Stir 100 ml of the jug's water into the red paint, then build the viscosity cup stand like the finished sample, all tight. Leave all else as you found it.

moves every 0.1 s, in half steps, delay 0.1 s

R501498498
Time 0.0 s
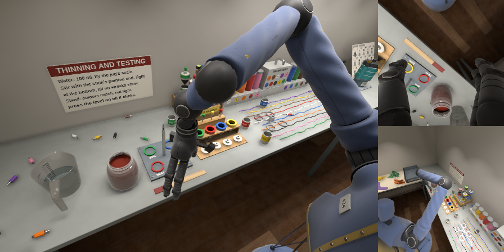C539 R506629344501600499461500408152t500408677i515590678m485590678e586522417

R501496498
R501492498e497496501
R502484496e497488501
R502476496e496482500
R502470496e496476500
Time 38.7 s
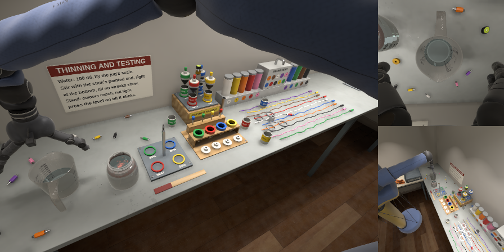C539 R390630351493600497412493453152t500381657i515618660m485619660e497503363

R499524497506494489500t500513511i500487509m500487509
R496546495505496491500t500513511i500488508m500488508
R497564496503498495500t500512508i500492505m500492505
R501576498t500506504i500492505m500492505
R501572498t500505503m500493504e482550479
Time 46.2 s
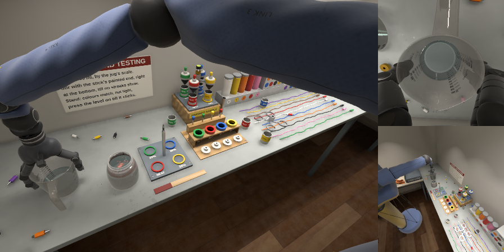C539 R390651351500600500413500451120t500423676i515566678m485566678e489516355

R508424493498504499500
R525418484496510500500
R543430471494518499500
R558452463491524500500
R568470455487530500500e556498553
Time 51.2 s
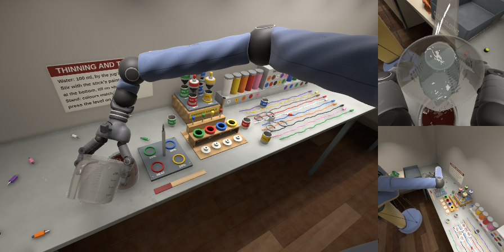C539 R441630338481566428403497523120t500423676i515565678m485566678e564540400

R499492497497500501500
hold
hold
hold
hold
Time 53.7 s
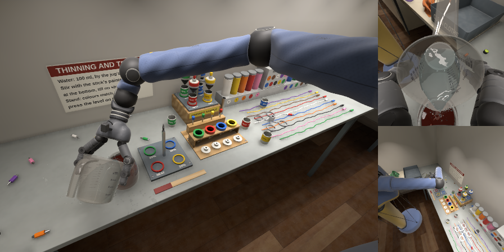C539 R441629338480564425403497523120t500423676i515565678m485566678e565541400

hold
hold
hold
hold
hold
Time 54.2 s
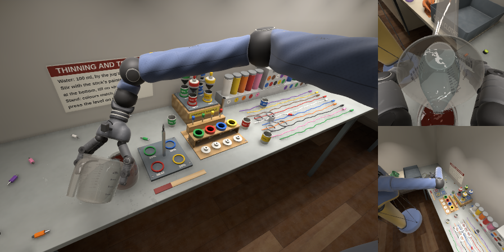C539 R440629338480564425403497523120t500423676i515565678m485566678e565541400

hold
R501494498497500501500
R501492498
R501494498497500501500
R499494497
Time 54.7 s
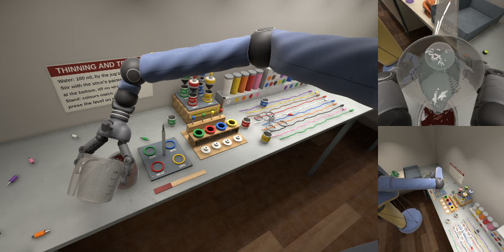C539 R441629339480562424403497523120t500423676i515565678m485566678e565542400

hold
hold
hold
hold
hold
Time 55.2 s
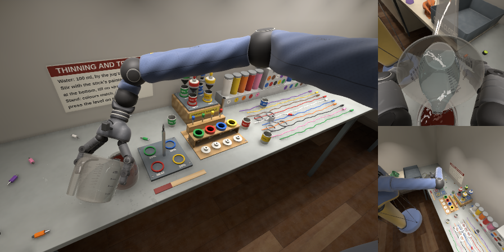C539 R440629339480562424403497523120t500423676i515565678m485566678e565542400

hold
hold
R501494498498500499500
hold
R499494497
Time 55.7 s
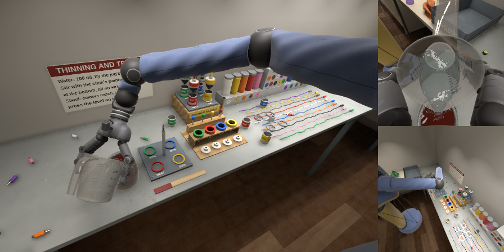C539 R441629339480562424403498523120t500423676i515565678m485566678e565542400

hold
hold
hold
hold
hold
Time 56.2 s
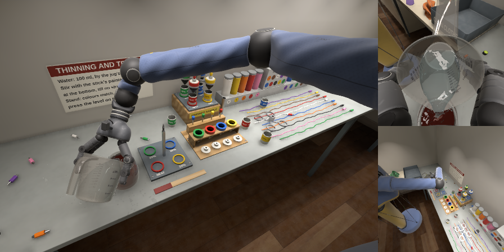C539 R440629339480562424403498523120t500423676i515565678m485566678e565542400

hold
hold
hold
hold
hold
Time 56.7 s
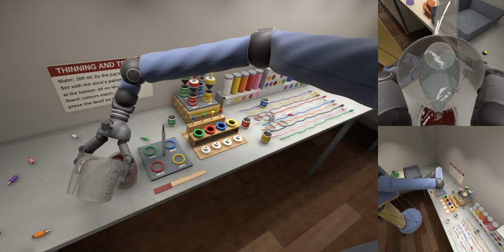C539 R440629339480562424403498523120t500423676i515565678m485566678e565542400

hold
hold
hold
hold
R500498496503500499500
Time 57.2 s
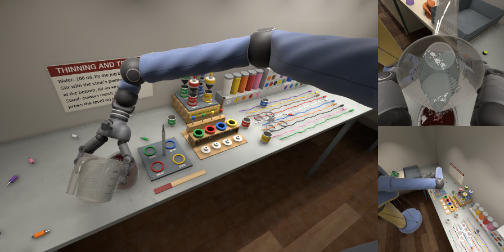C539 R440629339480562424403498523120t500423676i515565678m485566678e565542400

R500498496507500499500
R499498493513500498500
R498500495517500498500
R499500493518500496500
R499500493516500495500
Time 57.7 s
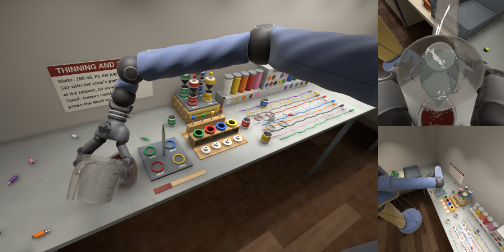C539 R440630338482570431403497523120t500423676i515565678m485566678e563538400

R498498495513500498500
R500498496510500499500
hold
hold
R498494495503500499500
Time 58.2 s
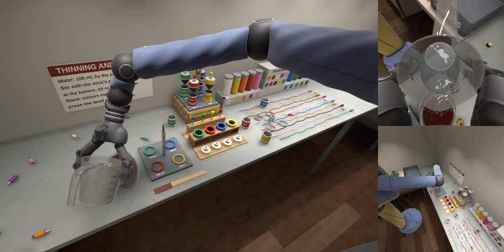C539 R440631337483576437403497523120t500423676i515565678m485566678e561536400

R497492489508500498500
R496490482517500498500
R496488478522500496500e468464496
R495486475523500494500e465460493
R495488472525500495500e457464491
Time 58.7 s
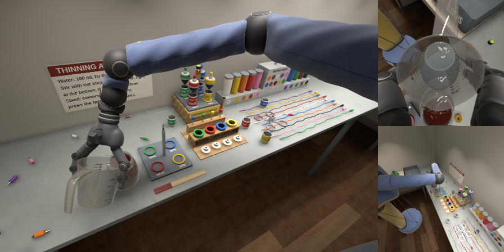C539 R439630334485585449403497522120t500423676i515565678m485566678e556529399

R493488467525500495500e455466487
R492486459526500494500e444462481
R488488455526498494500
R480488457525496495500
R464492474524490497500
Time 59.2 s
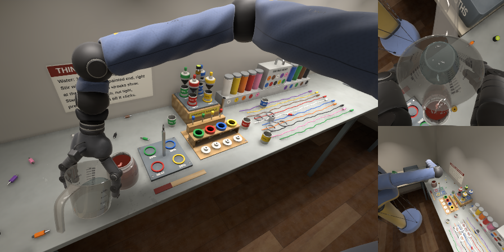C539 R436628325490595470402496520120t500423676i515565678m485566678e540520394

R451498494522482498500
R439502517518474501500
R433506532515472501500e430474458
R431506540512470502500e434476458
R430506542511470501500e435478456
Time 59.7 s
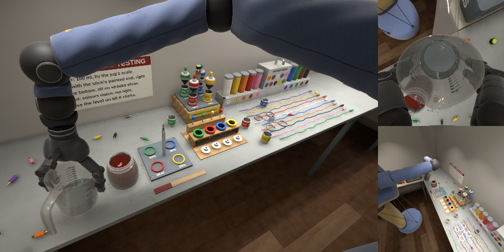C539 R421631330495598482400494497120t500423676i515565678m485565678e520512383

R429506543511470501500e434484453
R430508542512470502500e437488452
R430506542512470504500e440490452
R430508542512470504500e436498445
R432510543512470502500e437502443
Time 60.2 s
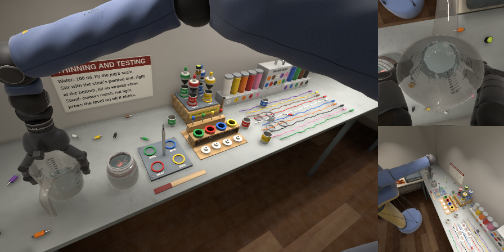C539 R402634342497599490405494469120t500423676i515565678m485565678e504509370

R435518540511472501500e436506438
R444532531510478503500e445520446
R458546523507484504500e457532457
R481556510505490503500
R494556503
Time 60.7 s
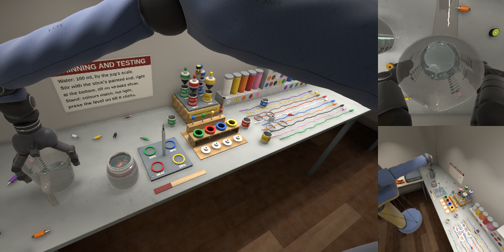C539 R389645350498600495413496451120t500423676i515565678m485565678e491514358

R502544501
R502532496
R502518496
R503512495
R501506498
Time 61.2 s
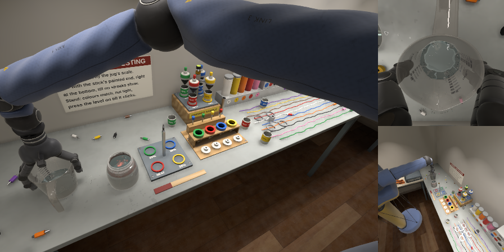C539 R389654350497600497413496451120t500423676i515565678m485565678e491520357

hold
hold
hold
R503508499t500514504i500486502m500484502
Rt500506502i500494501m500493501
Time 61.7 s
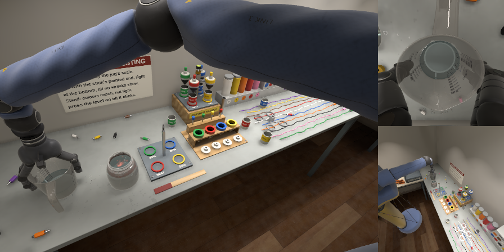C539 R389654350497600497413496451120t500423676i515565678m485565678e490520356

Rt500499500i500501500m500501500
Rt500499500i500501500m500502500
R504506500t500499501i500502501m500502501
Rt500499501i500501501m500501501
Rt500495501i500510501m500509501
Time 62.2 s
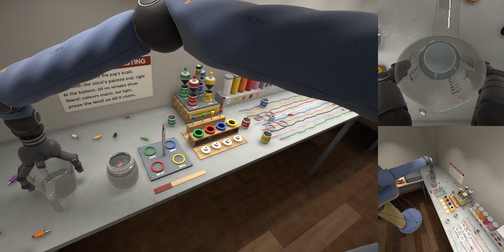C539 R388654350497600497413496451134t500416674i515573677m485573677e490520356

Rt500493502i500513501m500513501
Rt500485497i500522497m500523497
Rt500485492i500532487m500532487
Rt500481486i500532481m500532481
Rt500484488i500525482m500525482
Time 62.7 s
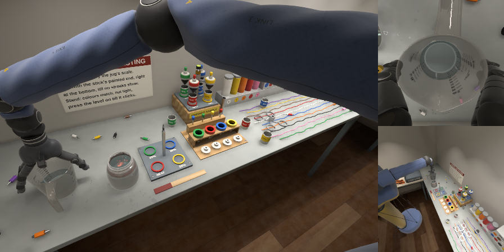C539 R389655351497600497413496451152t500395667i515611667m485610667e490521357

Rt500492495i500505495m500504496
Rt500500501i500493504m500493504
Rt500503503i500490506m500490506
Ri500493504
Rm500497502
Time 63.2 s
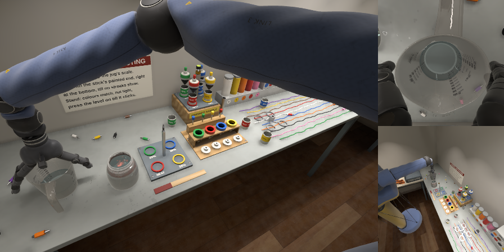C539 R389655351497600496413496451152t500388663i515611664m485611665e491521357

Rt500501501
hold
R499484497
R499468497t500501501
R501444498
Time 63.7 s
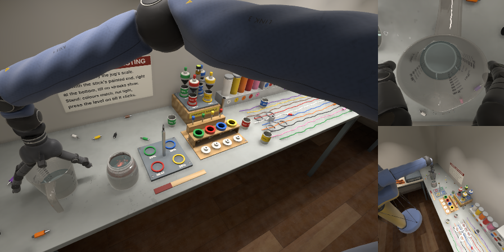C539 R389652351497600496413496451152t500389664i515610665m485610666e491519357

R502428496
R504420497e504450502
R501422498
R501442498
R501468498
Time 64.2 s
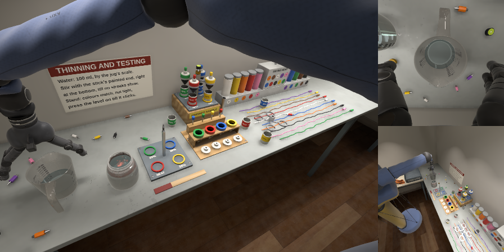C539 R389634350497600497413495451152t500389664i515610665m485610666e493507360

R501482498
R499486497
hold
hold
hold
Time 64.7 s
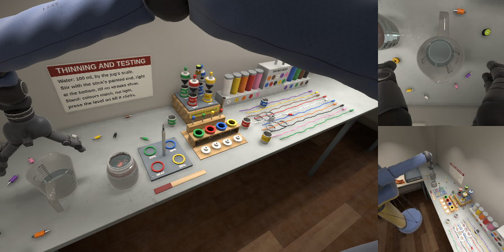C539 R389631351497600496413496451152t500389664i515610665m485610666e494505360

hold
Ri500499501m500499500
Rt500504503i500495504m500495503
Rt500510507i500489508m500489507
Rt500516511i500484511m500484511
